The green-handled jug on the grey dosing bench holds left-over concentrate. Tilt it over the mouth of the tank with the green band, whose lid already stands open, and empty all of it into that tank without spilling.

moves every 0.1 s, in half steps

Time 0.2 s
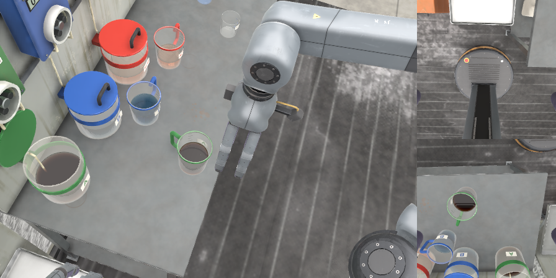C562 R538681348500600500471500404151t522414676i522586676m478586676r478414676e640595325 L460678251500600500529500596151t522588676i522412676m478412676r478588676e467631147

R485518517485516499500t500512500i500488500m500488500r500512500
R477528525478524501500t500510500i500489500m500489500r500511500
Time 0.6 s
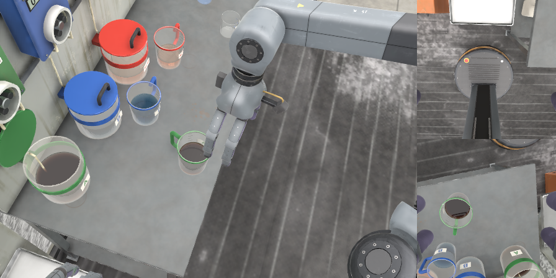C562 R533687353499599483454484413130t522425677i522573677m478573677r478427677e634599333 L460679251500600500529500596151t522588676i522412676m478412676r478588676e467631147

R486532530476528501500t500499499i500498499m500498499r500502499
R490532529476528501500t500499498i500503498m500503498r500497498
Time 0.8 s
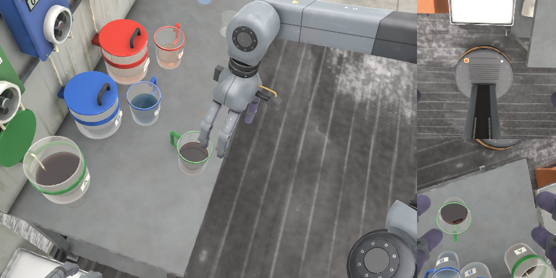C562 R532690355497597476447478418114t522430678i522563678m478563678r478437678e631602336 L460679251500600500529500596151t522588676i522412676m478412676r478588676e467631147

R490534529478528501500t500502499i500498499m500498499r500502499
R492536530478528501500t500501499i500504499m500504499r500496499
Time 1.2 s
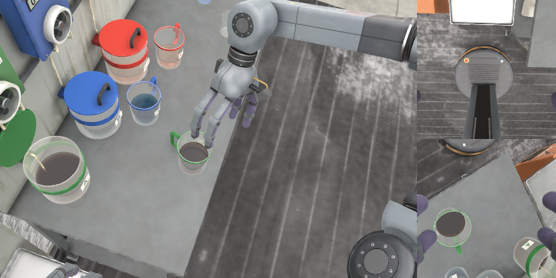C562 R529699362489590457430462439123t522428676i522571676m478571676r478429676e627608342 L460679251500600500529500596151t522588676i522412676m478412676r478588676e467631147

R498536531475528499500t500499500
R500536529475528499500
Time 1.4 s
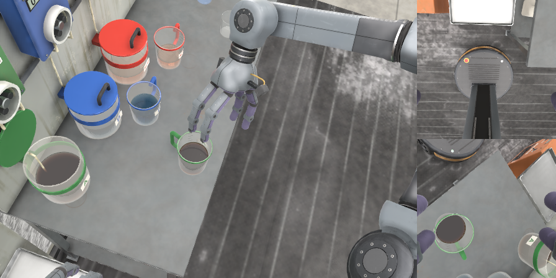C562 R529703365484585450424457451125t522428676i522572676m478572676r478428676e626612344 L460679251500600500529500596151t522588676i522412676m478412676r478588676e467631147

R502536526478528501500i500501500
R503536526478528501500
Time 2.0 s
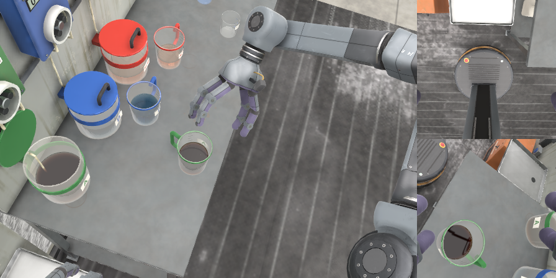C562 R530714374466569436415449491126t522427676i522573676m478572676r478428676e622621349 L460679251500600500529500596151t522588676i522412676m478412676r478588676e467631147

R511538522475528499500
R512538520477528499500
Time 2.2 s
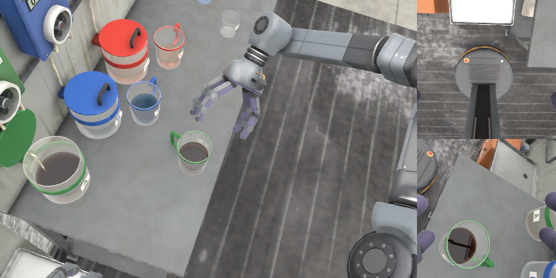C562 R531718376459562433414449505126t522427676i522573676m478572676r478428676e621624351 L460679251500600500529500596151t522588676i522412676m478412676r478588676e467631147

R514538519476528501500
R514538519476528501500
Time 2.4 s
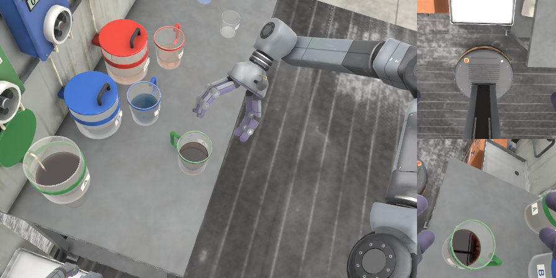C562 R532721378453557432415449516126t522427676i522573676m478572676r478428676e620627351 L460679251500600500529500596151t522588676i522412676m478412676r478588676e467631147

R514538517475528499500
R514538516475528499500
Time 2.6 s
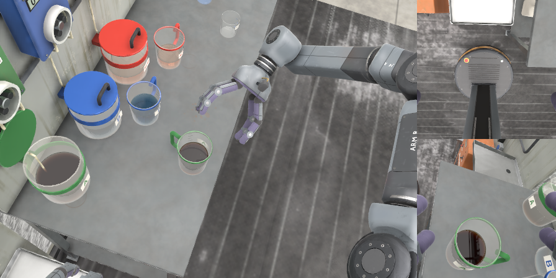C562 R534726381445549433418453533126t522427676i522573676m478572676r478428676e618630352 L460679251500600500529500596151t522588676i522412676m478412676r478588676e467631147

R514538516478528501500
R513536514478528501500
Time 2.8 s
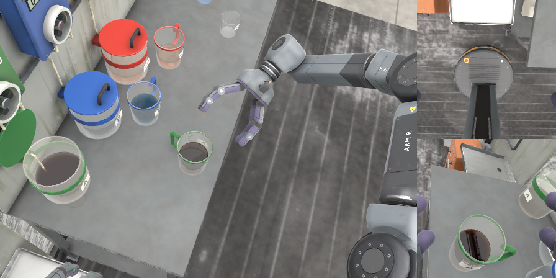C562 R535731383437543435423456546126t522427676i522573676m478572676r478428676e617633353 L460679251500600500529500596151t522588676i522412676m478412676r478588676e467631147

R515536511476528501500
R514538509475526499500
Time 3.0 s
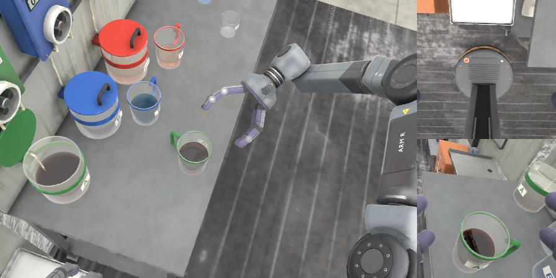C562 R536734384431537438428461558126t522427676i522573676m478572676r478428676e616636354 L460679251500600500529500596151t522588676i522412676m478412676r478588676e467631147

R514536507475526499500
R513536503476528501500
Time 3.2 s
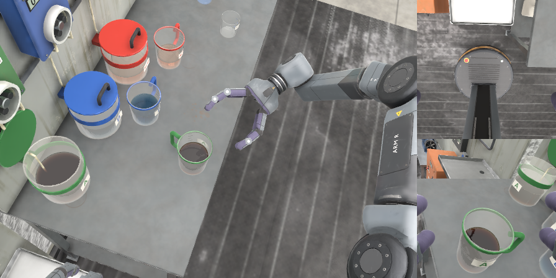C562 R538738385425531442434468568126t522428676i522573676m478572676r478428676e615639354 L460679251500600500529500596151t522588676i522412676m478412676r478588676e467631147

R513536503476528501500
R513534501475528499500
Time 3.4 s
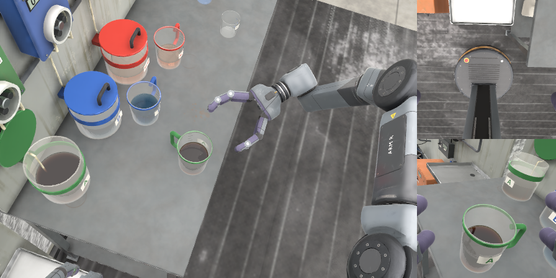C562 R539741386420527446440473575126t522428676i522573676m478572676r478428676e614642355 L460679251500600500529500596151t522588676i522412676m478412676r478588676e467631147

R510534498475528499500
R511534496475528499500
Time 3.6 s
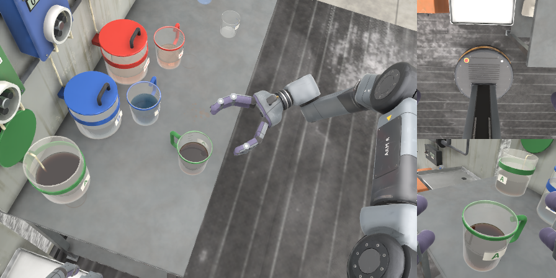C562 R540745386415522453449481584126t522427676i522573676m478572676r478428676e613644355 L460679251500600500529500596151t522588676i522412676m478412676r478588676e467631147

R509534494478528501500
R509532492478528501500
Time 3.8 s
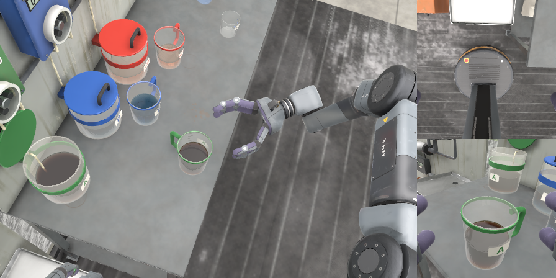C562 R541749385409517462460491591126t522427676i522573676m478572676r478428676e613646355 L460679251500600500529500596151t522588676i522412676m478412676r478588676e467631147

R506528491478526501500
R504520491484518499500
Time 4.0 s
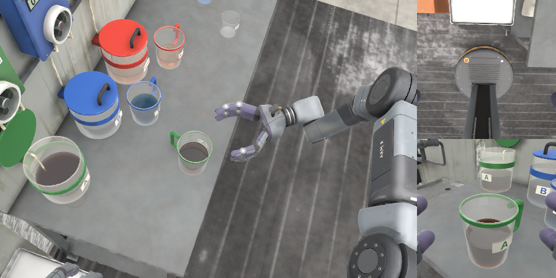C562 R541752385406514469469498595126t522427676i522573676m478572676r478428676e613647355 L460679251500600500529500596151t522588676i522412676m478412676r478588676e467631147

R501510496
hold
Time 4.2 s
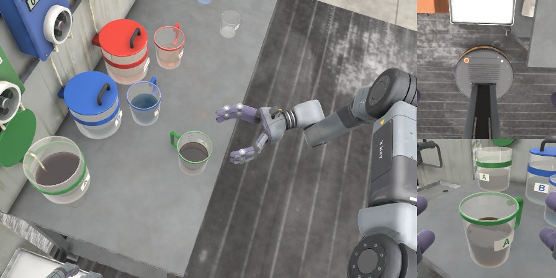C562 R541753384405514471470500596126t522427676i522573676m478572676r478428676e613648355 L460679251500600500529500596151t522588676i522412676m478412676r478588676e467631147

hold
R496502499500500500500
R483518496
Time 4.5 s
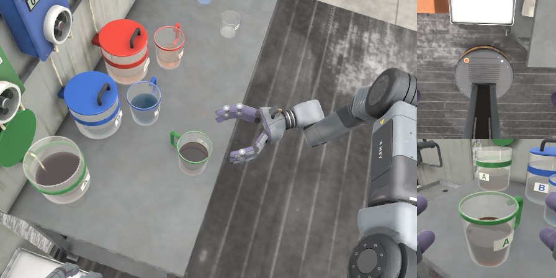C562 R541753385405514471470500596126t522427676i522573676m478572676r478428676e613648355 L460679251500600500529500596151t522588676i522412676m478412676r478588676e467631147

R470538492
R455554489
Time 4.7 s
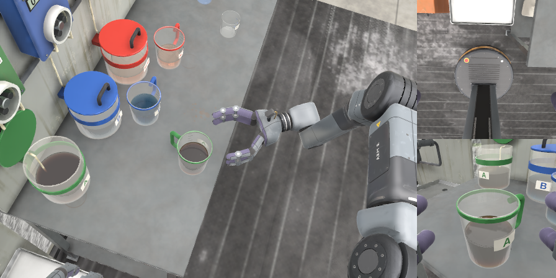C562 R538757384405514470470500595126t522427676i522573676m478572676r478428676e611652355 L460678251500600500529500596151t522588676i522412676m478412676r478588676e467631147

R447562489
R444562487
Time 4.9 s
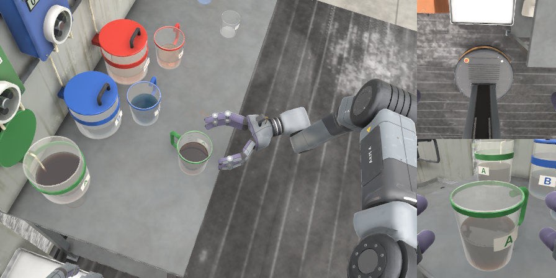C562 R534762383405513470470500595126t522427676i522573676m478572676r478428676e608659354 L460678251500600500529500596151t522588676i522412676m478412676r478588676e467631147

R448554487
R456540487e472536496
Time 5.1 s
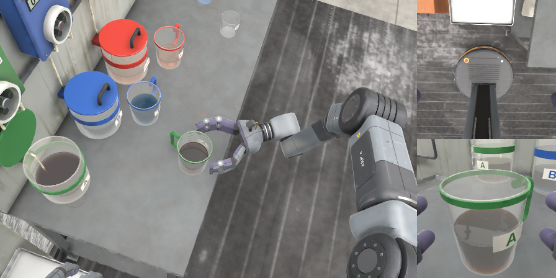C562 R526770381405513470470500595126t522427676i522573676m478572676r478428676e604665353 L460679251500600500529500596151t522588676i522412676m478412676r478588676e467631147

R465528487
R472518492
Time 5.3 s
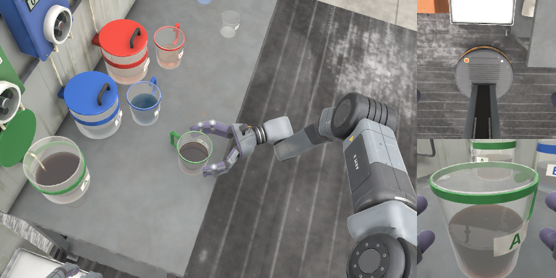C562 R522774380405513470470500595126t522427676i522573676m478572676r478428676e602668353 L460679251500600500529500596151t522588676i522412676m478412676r478588676e467631147

R480514494
R489506496
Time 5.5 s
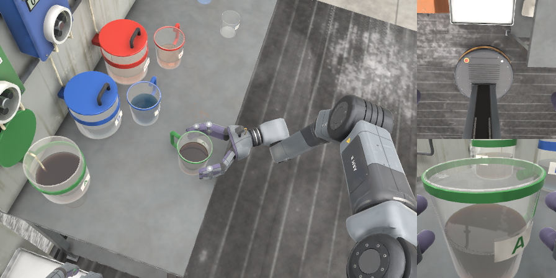C562 R520775379405513470470500595126t522427676i522573676m478572676r478428676e601670353 L460679251500600500529500596151t522588676i522412676m478412676r478588676e467631147

hold
R500500500
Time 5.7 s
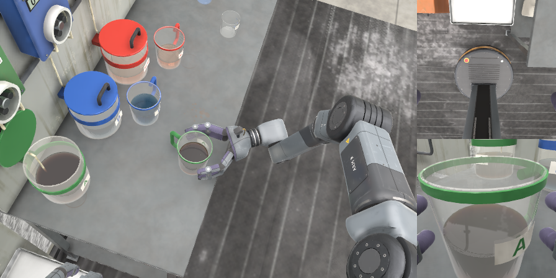C562 R519776379405514471470500596126t522427676i522573676m478572676r478428676e601670353 L460679251500600500529500596151t522588676i522412676m478412676r478588676e467631147

hold
Rt500505500i500496500m500496500r500505500
Rt500506500i500495500m500495500
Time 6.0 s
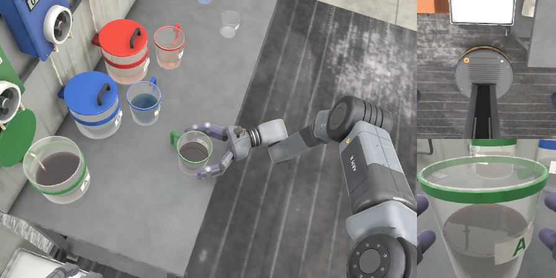C562 R519776379405514471470500596121t522430676i522571676m478570676r478430676e600670353 L460679251500600500529500596151t522588676i522412676m478412676r478588676e467631147

Ri500495500m500495500r500505500
Ri500495500m500495500r500505500
Rt500501500i500495500m500495500r500505500
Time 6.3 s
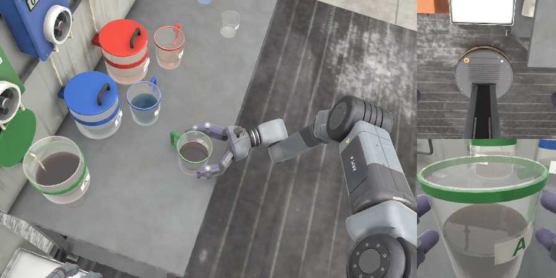C562 R519776379405514471470500596114t522433676i522567676m478566676r478434676e600670353 L460679251500600500529500596151t522588676i522412676m478412676r478588676e467631147

Rt500502500i500495500m500495500r500506500
Rt500503500i500495500m500495500r500506500
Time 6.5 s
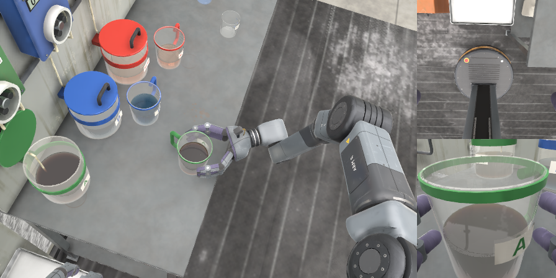C562 R519776379405514471470500596110t522434676i522564676m478563676r478437676e600670353 L460679251500600500529500596151t522588676i522412676m478412676r478588676e467631147

Rt500504500i500495500m500495500r500506500
Rt500504500i500495500m500495500r500506500
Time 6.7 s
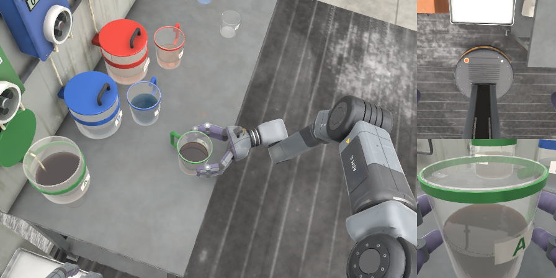C562 R519776379405514471470500596107t522436676i522562676m478561676r478440676e601670353 L460679251500600500529500596151t522588676i522412676m478412676r478588676e467631147

Rt500504500i500495500m500495500r500506500
Rt500504500i500495500m500495500r500501500
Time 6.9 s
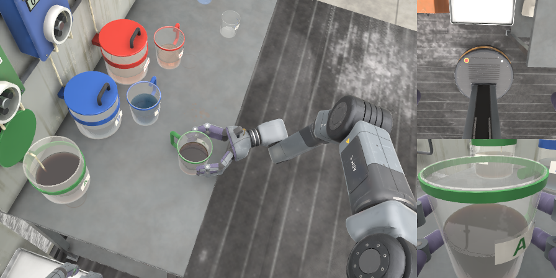C562 R519776379405514471470500596100t522439676i522558676m478557676r478443676e601670353 L460679251500600500529500596151t522588676i522412676m478412676r478588676e467631147

Rt500504500i500499500m500495500
Rt500504500m500495500
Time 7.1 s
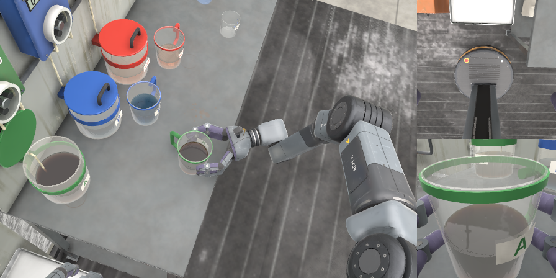C562 R519776379405514471470500596098t522441676i522558676m478555676r478443676e601670353 L460679251500600500529500596151t522588676i522412676m478412676r478588676e467631147

Rt500505500i500492500m500493500r500509500
Rt500516500i500476498m500478498r500525498
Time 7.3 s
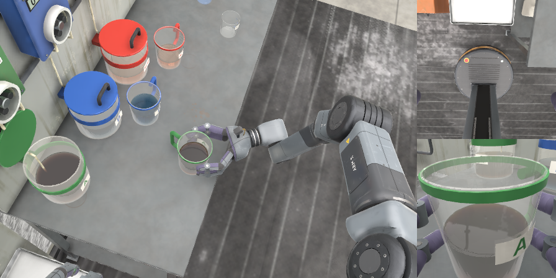C562 R519776379405514471470500595097t522441676i522557676m478554676r478443676e601670353 L460679251500600500529500596151t522588676i522412676m478412676r478588676e467631147

Rt500527498i500461494m500463494r500539494
R500496500t500529497i500457493m500459492r500542492
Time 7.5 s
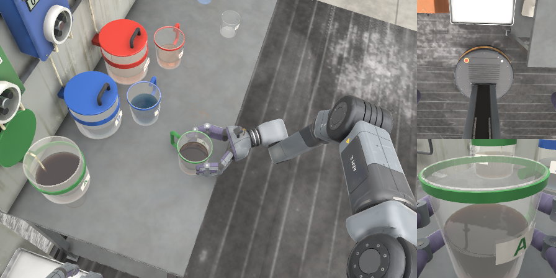C562 R519776379405514471470500596094t522443676i522556676m478553676r478445676e601670353 L460679251500600500529500596151t522588676i522412676m478412676r478588676e467631147

R500482500
R498464498
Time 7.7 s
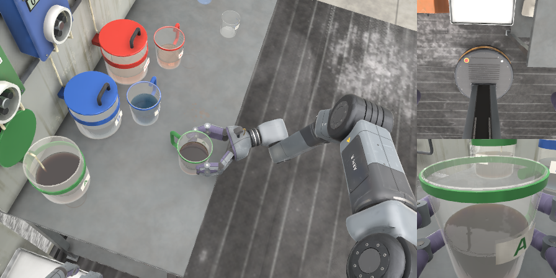C562 R519775379405514471470500596094t522443676i522556676m478553676r478446676e601668353 L460679251500600500529500596151t522588676i522412676m478412676r478588676e467631147

R489438498
R481420496500502500500
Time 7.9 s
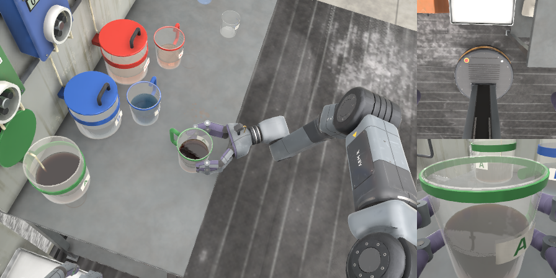C562 R518769379405514471471500596094t522443676i522556676m478553676r478446676e604663354 L460679251500600500529500596151t522588676i522412676m478412676r478588676e467631147

R468410495500504500500
R457412491500508502500
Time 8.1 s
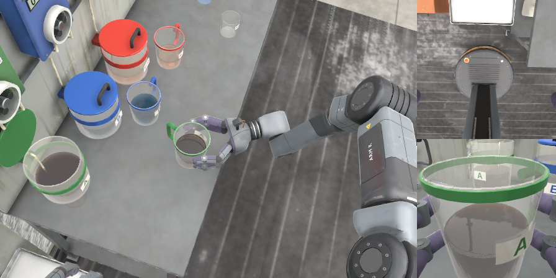C562 R516762379405515472472500596094t522443676i522556676m478553676r478446676e608654355 L460679251500600500529500596151t522588676i522412676m478412676r478588676e467631147

R443418492500510502500
R435428491500512500500
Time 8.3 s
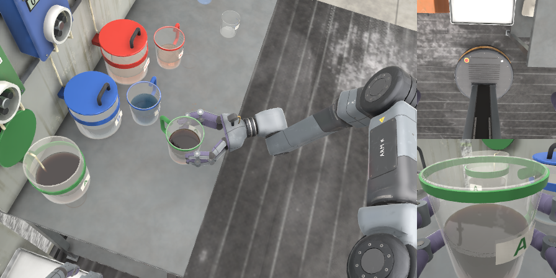C562 R509750378404514477477500597094t522443676i522556676m478553676r478446676e611647355 L460679251500600500529500596151t522588676i522412676m478412676r478588676e467631147

R426436489500514502500
R420444488500516502500
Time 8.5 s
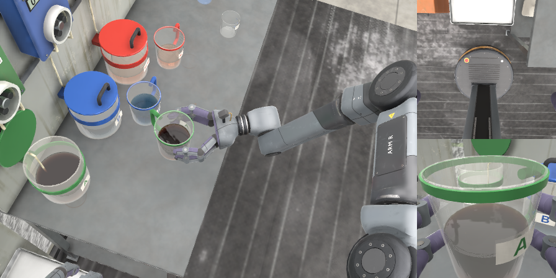C562 R500743377403514482482499598094t522443676i522556676m478553676r478446676e613643355 L460679251500600500529500596151t522588676i522412676m478412676r478588676e467631147

R416450489502518500500
R413452494504518499500
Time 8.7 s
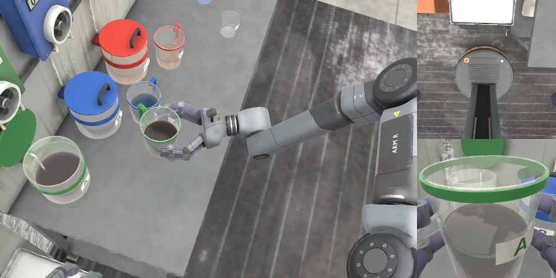C562 R491738376402515489489499599094t522443676i522556676m478553676r478446676e614641355 L460679251500600500529500596151t522588676i522412676m478412676r478588676e467631147

R411458494508518500500
R409464497514520499500
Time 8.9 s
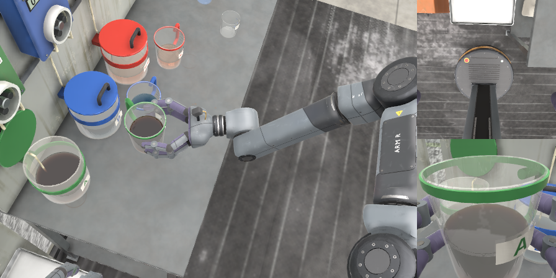C562 R481734376401515496496496600094t522443676i522556676m478553676r478446676e613641355 L460679251500600500529500596151t522588676i522412676m478412676r478588676e467631147

R408468499518520498500
R407470504520520498500
